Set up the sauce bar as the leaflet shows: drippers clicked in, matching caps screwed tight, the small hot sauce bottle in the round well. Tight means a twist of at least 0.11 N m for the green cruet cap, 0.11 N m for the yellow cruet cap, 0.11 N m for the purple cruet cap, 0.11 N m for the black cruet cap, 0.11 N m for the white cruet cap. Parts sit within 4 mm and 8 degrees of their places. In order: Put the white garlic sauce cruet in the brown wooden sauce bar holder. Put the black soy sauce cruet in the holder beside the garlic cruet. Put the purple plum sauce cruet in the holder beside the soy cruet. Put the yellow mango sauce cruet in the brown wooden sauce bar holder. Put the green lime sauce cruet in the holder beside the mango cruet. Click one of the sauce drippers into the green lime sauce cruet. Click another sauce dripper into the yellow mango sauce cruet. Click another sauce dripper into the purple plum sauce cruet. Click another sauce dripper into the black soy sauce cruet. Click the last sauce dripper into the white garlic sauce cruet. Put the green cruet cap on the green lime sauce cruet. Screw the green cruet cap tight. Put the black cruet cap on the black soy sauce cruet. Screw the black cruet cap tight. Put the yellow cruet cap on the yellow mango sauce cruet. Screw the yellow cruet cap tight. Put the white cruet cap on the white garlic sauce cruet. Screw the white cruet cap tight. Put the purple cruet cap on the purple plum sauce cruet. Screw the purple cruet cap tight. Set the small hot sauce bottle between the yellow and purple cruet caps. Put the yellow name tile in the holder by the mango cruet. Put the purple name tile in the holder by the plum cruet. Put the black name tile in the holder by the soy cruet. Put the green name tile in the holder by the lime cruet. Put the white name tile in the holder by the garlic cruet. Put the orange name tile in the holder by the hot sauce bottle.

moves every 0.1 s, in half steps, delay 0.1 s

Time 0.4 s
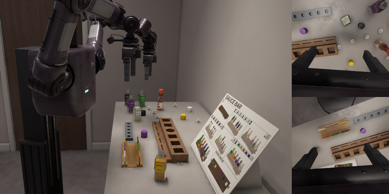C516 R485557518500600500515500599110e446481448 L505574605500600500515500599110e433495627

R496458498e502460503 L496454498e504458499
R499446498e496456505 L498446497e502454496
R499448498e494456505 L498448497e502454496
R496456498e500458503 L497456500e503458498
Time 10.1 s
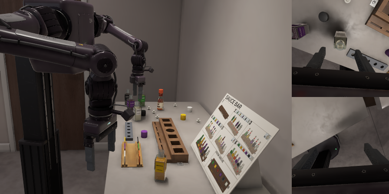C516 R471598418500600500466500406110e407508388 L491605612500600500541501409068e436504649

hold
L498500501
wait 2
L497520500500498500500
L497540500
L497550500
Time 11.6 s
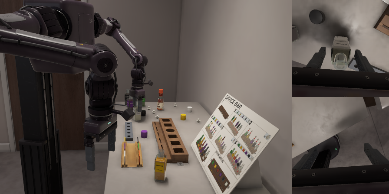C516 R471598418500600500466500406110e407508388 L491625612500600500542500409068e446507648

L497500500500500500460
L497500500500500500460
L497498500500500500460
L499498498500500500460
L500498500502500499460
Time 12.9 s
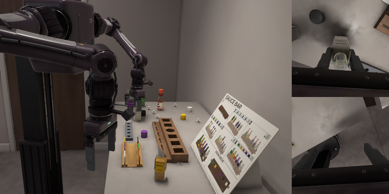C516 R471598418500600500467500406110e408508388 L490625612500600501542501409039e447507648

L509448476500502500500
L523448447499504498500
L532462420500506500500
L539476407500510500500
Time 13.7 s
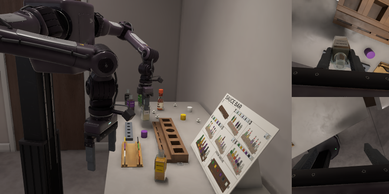C516 R472598418500600500466500406110e408508388 L504613582500600501534501406039e467512641

L537490406499510498500
L538490408500508500500
L538490405500508500500
L540490404499508498500e570506414
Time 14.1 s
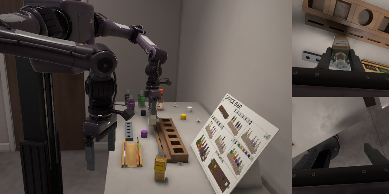C516 R471597418500600500466500406110e407508389 L514612558500600500526500404039e490517623

L540490404499508498500e568484408
L538490405499510498500e558486408
L538490408500510500500e547496406
L538490408500508500500
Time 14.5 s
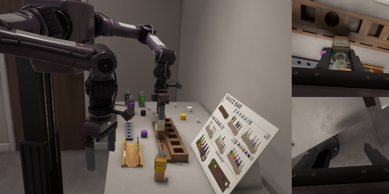C516 R471598418500600500467500406110e407508389 L523610537500600501520501402039e503515603

L539490407499508498500e533488399
L538490408499508498500e527480397
L539488410499508498500e516488399
L537490414499508498500e507494401
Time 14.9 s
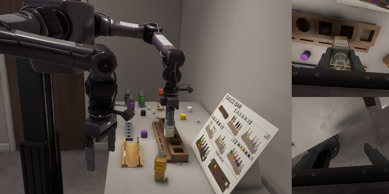C516 R471598418500600500466500406110e407508389 L531609518500600501514501401039e508513586

L533492422499508498500e502484400
L525494438499506498500e497488417
L519498455499504498500e495496434
L507510477500504500500e493510455
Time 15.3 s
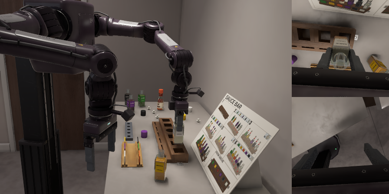C516 R471598417500600500467500406110e407508389 L538608502500600500509500400039e508510566

L504514492e495516471
L500512500e496510485
hold
hold
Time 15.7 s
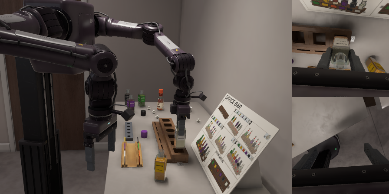C516 R471598418500600500467500406110e407508389 L539611499500600500508500400039e507512560

hold
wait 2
L496496505
hold
hold
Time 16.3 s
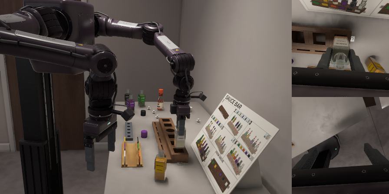C516 R471598418500600500466500406110e407508389 L539611499500600501508500400039e508512560

hold
L495508504
L495518504
L495522504
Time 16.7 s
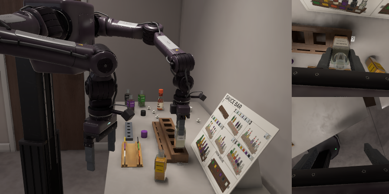C516 R471598418500600500467500406110e407508389 L539612500500600501508500400039e507513560

L497522502
L498528504
L498534504
L497532502
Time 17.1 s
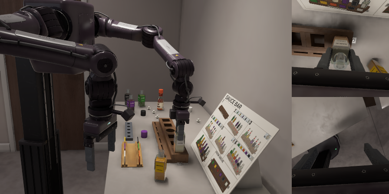C516 R471598418500600500466500406110e407508389 L539617500500600500508500400039e507516559

L497524502
L498512504
hold
hold
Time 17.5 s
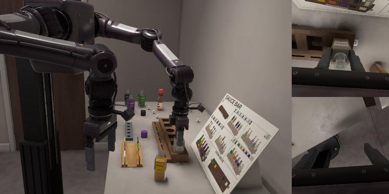C516 R471598418500600500466500406110e407508389 L539623500500600500508500400039e506519557

L498500504500500500511
hold
hold
hold
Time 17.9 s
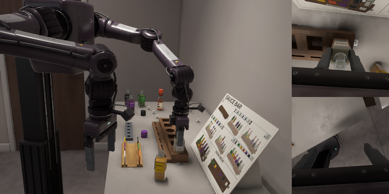C516 R471598418500600500466500406110e407508389 L539623500500600500508500400039e506519557

hold
hold
hold
hold
L497466500
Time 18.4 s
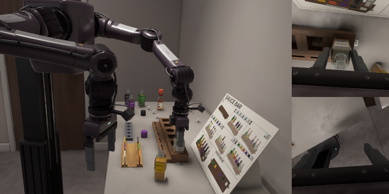C516 R471598418500600500466500406110e407508389 L539623500500600500508500400050e506519557

L497432500
L497414502
L495408504
L498406504e505432506
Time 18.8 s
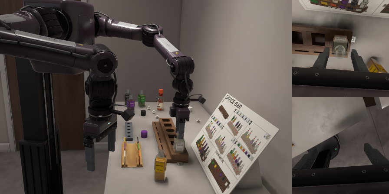C516 R471598418500600500466500406110e407508389 L539611499500600500508500400050e507513561

Re507496500 L497408502e501420502
L497412502e497432502
L497426502e494444499
L496460505e495466496
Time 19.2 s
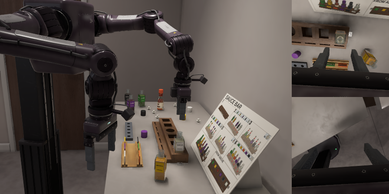C516 R471597418500600500466500406110e407508389 L539591500501600500508500400050e508497563

L498486504e497488492
L498498501
hold
hold
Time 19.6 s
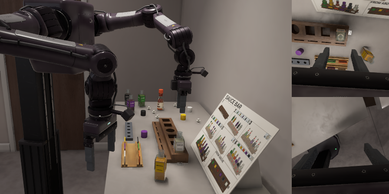C516 R471598418500600500467500406110e407508389 L538586500500600500508500400050e507492563

B505503505
B515508514
B525513523
B533518531
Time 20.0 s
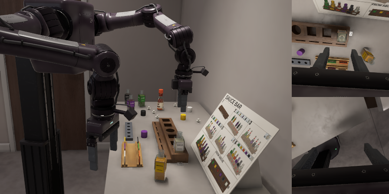C516 R475597419501600501468501405110e413508390 L540585502501600501510501400050e510492566

B538522536
B541523539
B540522539
L487494500499500498500 B537521536
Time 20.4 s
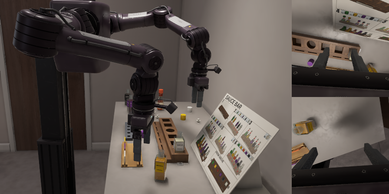C516 R509598437500600500480500402110e453508400 L564586528499600500522500402050e524493589

L488494497 B531518530
B524513523
B514508514
hold
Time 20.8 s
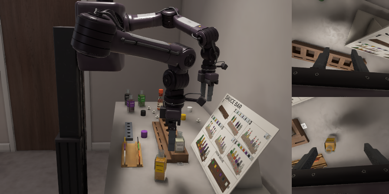C516 R528597452500600500489500401110e472508409 L575586547500600500530500405050e531492602

hold
hold
hold
hold
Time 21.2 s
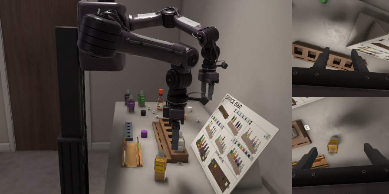C516 R528597451500600500489500401110e471509409 L575585546500600500530500405050e530492602

hold
hold
hold
hold
